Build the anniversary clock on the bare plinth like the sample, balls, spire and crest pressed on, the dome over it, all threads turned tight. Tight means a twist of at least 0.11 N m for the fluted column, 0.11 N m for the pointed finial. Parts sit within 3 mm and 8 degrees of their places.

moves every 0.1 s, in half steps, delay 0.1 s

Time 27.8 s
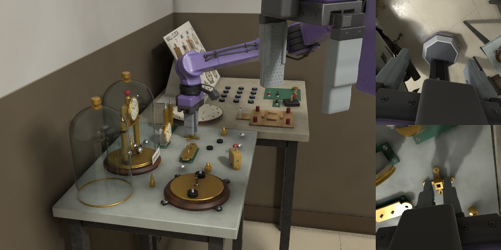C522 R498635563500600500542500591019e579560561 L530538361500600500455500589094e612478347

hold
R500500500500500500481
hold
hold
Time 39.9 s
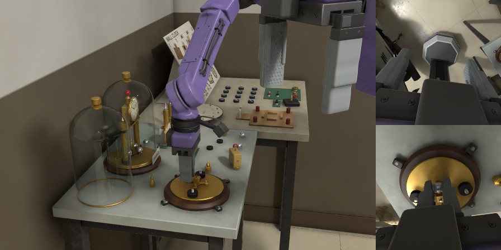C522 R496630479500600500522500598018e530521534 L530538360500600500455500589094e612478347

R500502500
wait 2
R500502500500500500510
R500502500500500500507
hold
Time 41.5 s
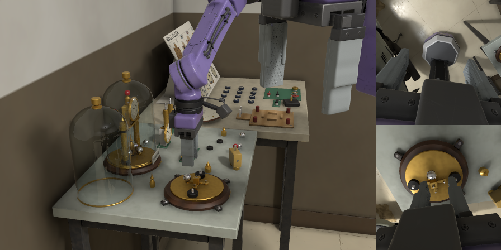C522 R498618484500600500522500598033e536519541 L530538360500600500455500589094e612478347

R570500606e663658615
R575508612e686672589
R577510618
R578510628502500500500
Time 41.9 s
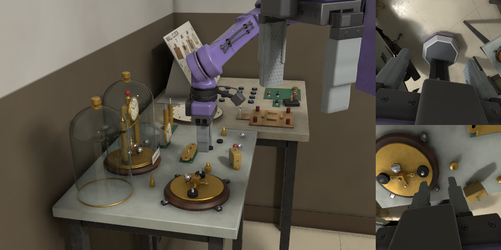C522 R508617499500600499521501598033e558539560 L530538361500600500455500589094e612478347

R580510632
R580510634e680554501
R580510634e666524494
R580510632e646484495
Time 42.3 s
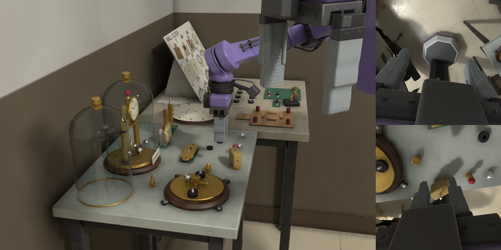C522 R520619518500600499521501598033e587554564 L530538360500600500455500589094e612478347

R578514628e622448499
R569528610e588428505
R553544589e554432507
R534556560e519442511
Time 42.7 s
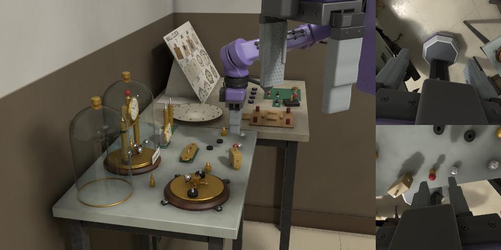C522 R531621536500600499521501598033e608551563 L530538361500600500455500589094e612478347

R518560535e495458512
R507546516e485472511
R504528506
hold
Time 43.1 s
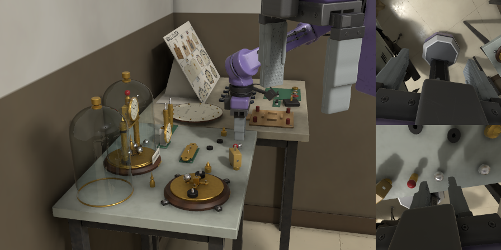C522 R534630542500600500521500598033e609543565 L530538361500600500455500589094e612478347

hold
hold
R500500500
R500502500
R498512500
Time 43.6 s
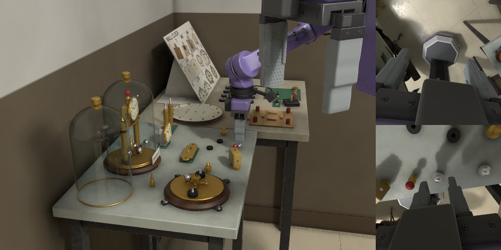C522 R535631542500600500521500598033e608543565 L530538361500600500455500589094e613478348

R496526500
R496538500
R496542502
R498532502
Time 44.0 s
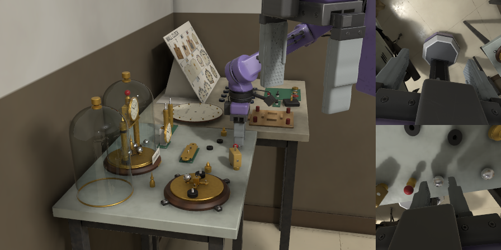C522 R534634542500600500521500598033e607543565 L530538360500600500455500589094e612478348

R500520500
R500508500
R500502498500500500467
hold
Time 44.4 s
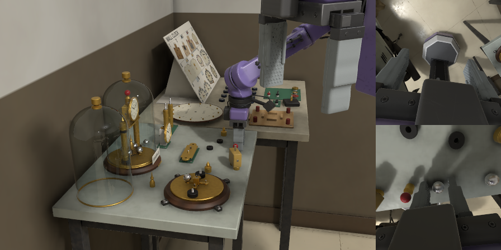C522 R534638542500600500521500598033e605544565 L530538361500600500455500589094e612478348

hold
hold
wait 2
R500478500e510500497
R500456498
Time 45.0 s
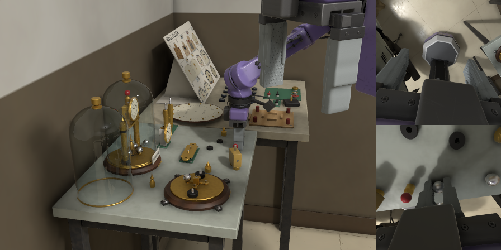C522 R534638542500600500521500598018e605544565 L530538361500600500455500589094e612478348

R495426484
R488410469
R476410439
R465424412e443486511
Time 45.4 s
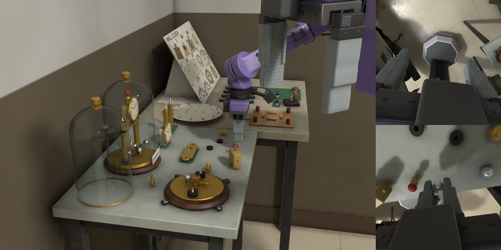C522 R534631541500600500521500598018e607542565 L530538361500600500455500589094e612478348

R455446388
R449464375
R446474369
R446478367
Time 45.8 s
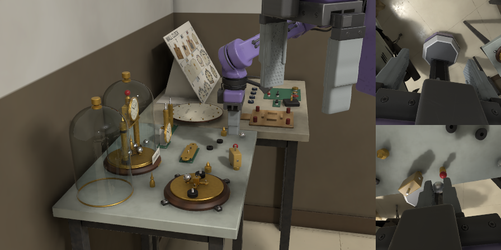C522 R527619526500600500521499598018e596540567 L530538361500600500455500589094e612478348

R446478365
R448478365
R446478365
R446482367
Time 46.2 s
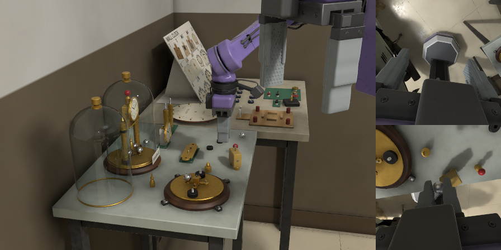C522 R519616506501600501521499598018e573537565 L530538361500600500455500589094e613478348

R448492371
R453506381
R462534402
R472560426
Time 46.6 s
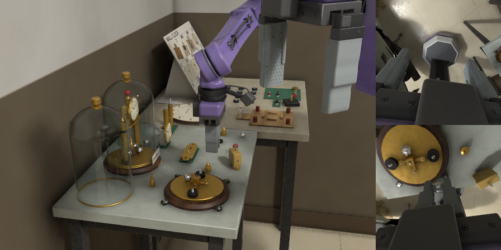C522 R511614486501600501521499598018e550532555 L530538361500600500455500589094e613478348

R481574455
R491570479
R496550492
hold
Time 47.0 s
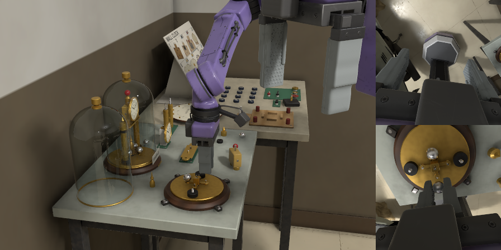C522 R507624476501600501521499598018e538531545 L530538360500600500455500589094e613478348

hold
hold
hold
R500504502
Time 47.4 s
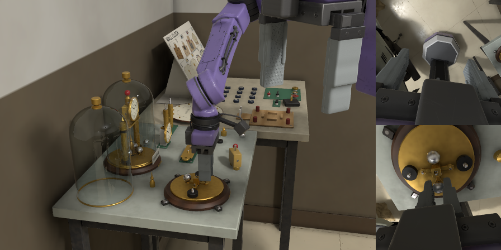C522 R507627476500600500521500598018e537531543 L530538361500600500455500589094e612478348

R500508502
R500514502
R500516500
hold
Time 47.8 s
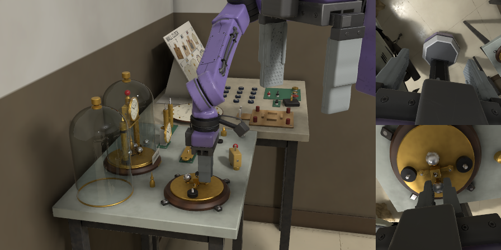C522 R507628477500600500521500598018e536532543 L530538361500600500455500589094e612478348

hold
hold
hold
R500502500500500500510
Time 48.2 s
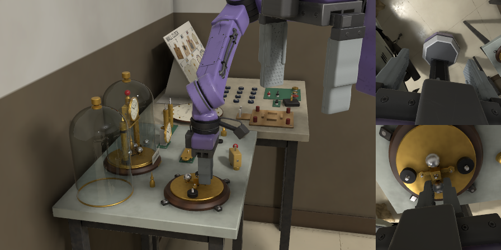C522 R507630476500600500521500598018e536532543 L530538360500600500455500589094e612478348

R500502500500500500507
hold
hold
hold
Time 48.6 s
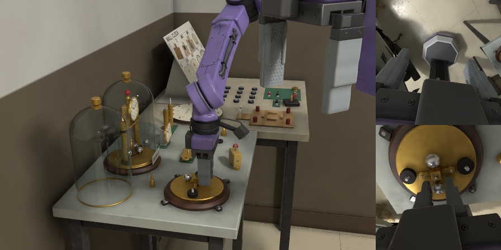C522 R507630476500600500521500598025e536532543 L530538360500600500455500589094e612478348

hold
R500474500
R500450504500498500500
R499426518500490502500
R502418540500482504508
R504432576502476506500
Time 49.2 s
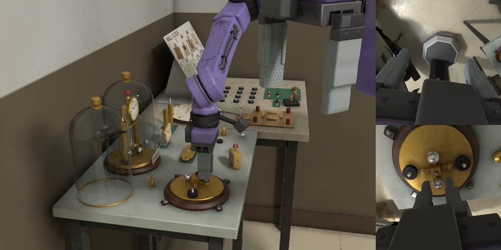C522 R507624477500600500520500598025e538531545 L530538360500600500455500589094e612478348

R506452608502472508500
R508472634502472508500
R507484648500470508500e649540579
R501488654500470508500e650534565
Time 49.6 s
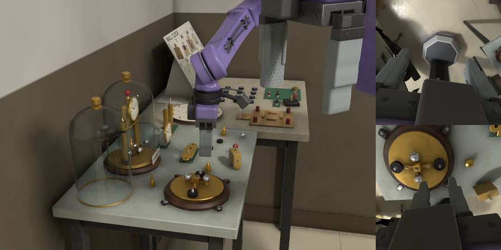C522 R508615490496600500507500600033e553533557 L530538360500600500455500589094e612478347

R493488657500468508500e639532546
R475488656500468508500
R457488651500466508500
R432488638500466508500
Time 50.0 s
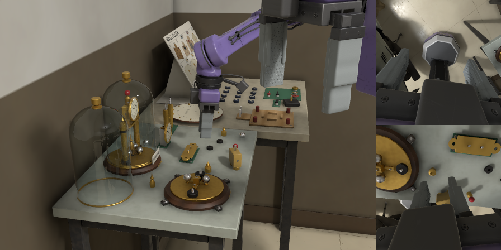C522 R507613513492600499491501600033e574538566 L530538361500600500455500589094e612478347

R411488625500464508500
R390488607501466510500
R375488591499466510500
R364488576499468510500
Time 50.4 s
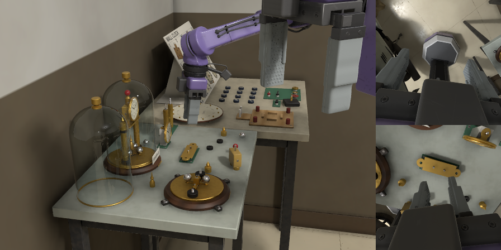C522 R495612533489599496473500596033e578540566 L530538361500600500455500589094e612478347

R360488568498470508500
R363488562498472508500
R373494554498474508500
R400512542498476508500
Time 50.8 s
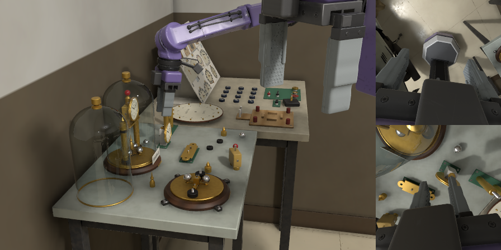C522 R475610545486599493457501590033e564537562 L530538361500600500455500589094e613478347

R428538528498480506500
R459572516500486506500
R478598507
R492604502
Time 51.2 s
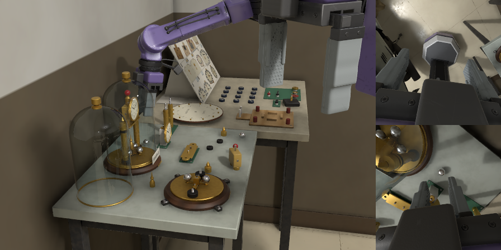C522 R462614550484598489447501585033e550532555 L530538360500600500455500589094e613478347

R498592500
R500562500
R500534500
hold
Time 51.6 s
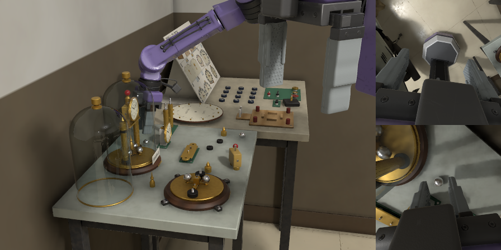C522 R461629551483598489446500584033e543533550 L530538361500600500455500589094e612478347

hold
hold
hold
R502514498
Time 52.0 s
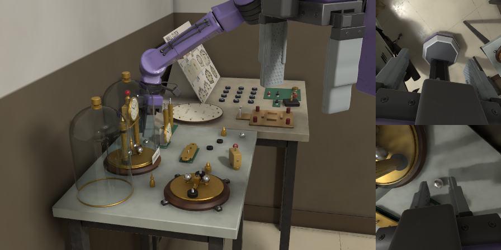C522 R461630551483598490446499584033e542533549 L530538361500600500455500589094e612478347

R504528496
R504540496
R502544498
R500532500
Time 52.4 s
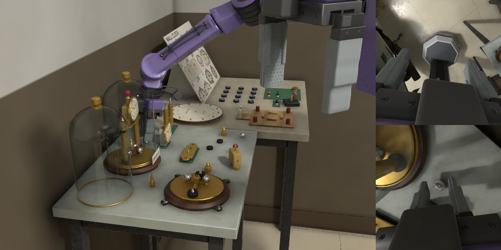C522 R462634550483598490446500584033e541534548 L530538361500600500455500589094e612478347

R500520500
hold
R502502500500500500467
hold
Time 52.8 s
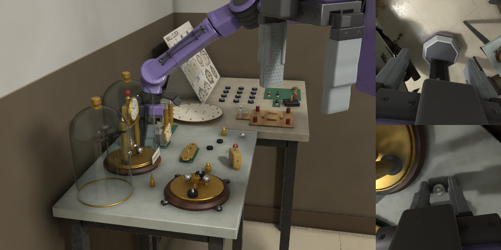C522 R461638550483598490446500584033e539536546 L530538361500600500455500589094e612478347

hold
hold
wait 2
R500476500500498500500
R500450498500496500500
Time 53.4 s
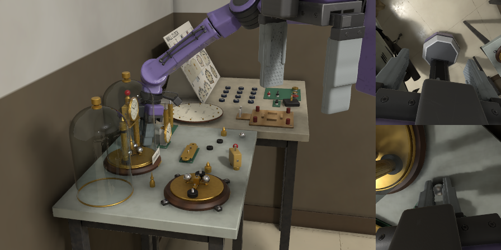C522 R462638550483598490446500584017e539536546 L530538361500600500455500589094e612478347

R500410498500490500500
R502382498500484500500
R504360496500480500500
R510352491500476500500
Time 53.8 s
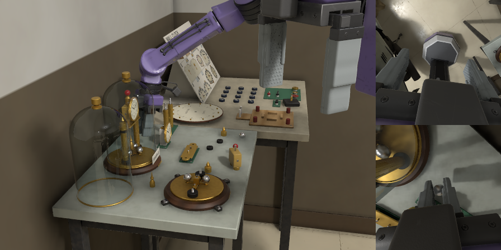C522 R462627550483598489443499582017e544532551 L530538361500600500455500589094e612478347

R523356479500474498500
R540368464500470498500
R565396442500468498500
R586426423500468500500
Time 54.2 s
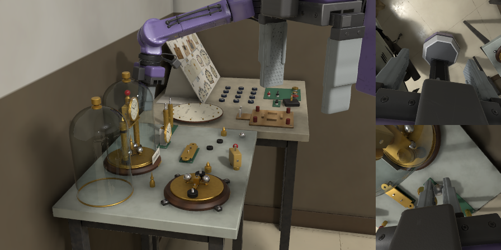C522 R464606547485598487433500574017e554533558 L530538361500600500455500589094e612478348

R601464408500470500500e580538531
R608494400500472500500
R606516390500474500500
R601526382500474498500
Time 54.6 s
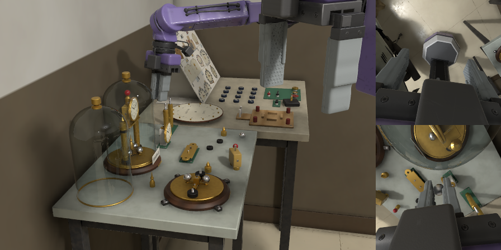C522 R477597535487598485422499562017e566539563 L530538361500600500455500589094e612478348

R589530373500474498500
R578532365500474498500
R564534358498476498500
R551534351498476498500
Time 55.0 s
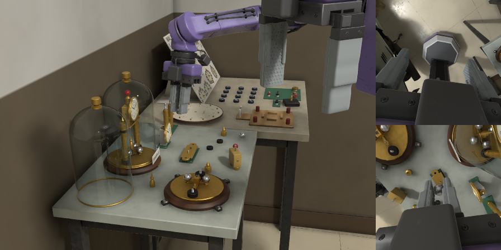C522 R491601517489598484414499552017e571541564 L530538361500600500455500589094e612478347

R537532348498476498500
R527534346500476500500
R519540349498474500500
R516550355498474500500
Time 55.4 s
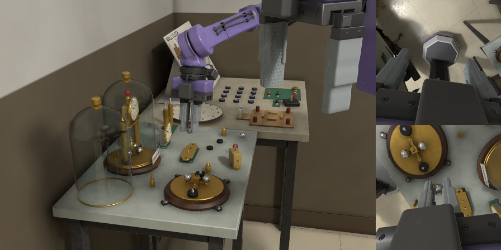C522 R497606495492598482409499541017e561536561 L530538361500600500455500589094e612478347

R511572377498474500500
R508590405498476500500
R506594440500480500500
R504584468498486500500
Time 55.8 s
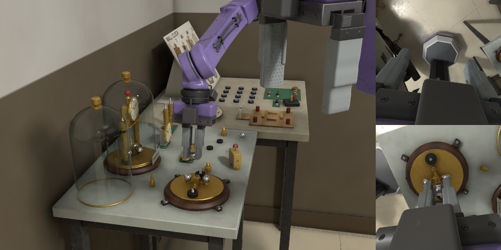C522 R499614476494598482404499530017e544529550 L530538360500600500455500589094e612478347

R503558486
hold
R502512500500498500500
hold
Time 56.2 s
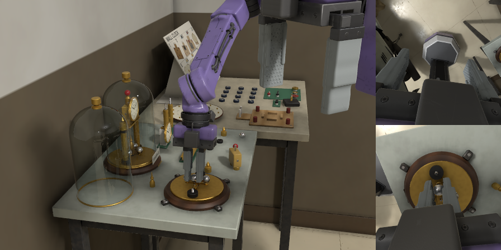C522 R500626471495598480402500522017e537528544 L530538361500600500455500589094e612478347

hold
hold
R500506500
R500510500
R502516502
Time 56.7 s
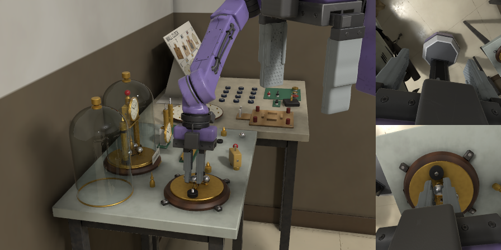C522 R500627471495598481402500522017e537528544 L530538360500600500455500589094e612478347

R502516500
R502512500
hold
hold
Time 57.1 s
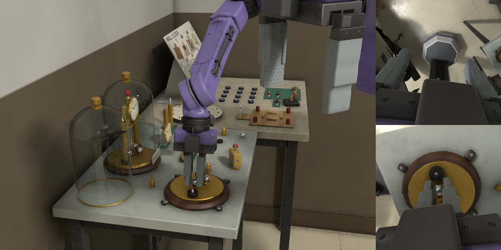C522 R500629471495598481402500522017e536529543 L530538360500600500455500589094e612478347

hold
R500502500500500500510
R500502500500500500508
hold
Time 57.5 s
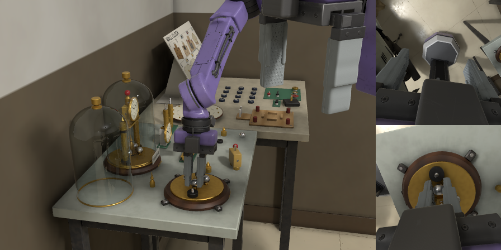C522 R500629471495598481402500522028e536529543 L530538360500600500455500589094e612478347

hold
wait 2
R500476500
R502454504
R505430514502500500500
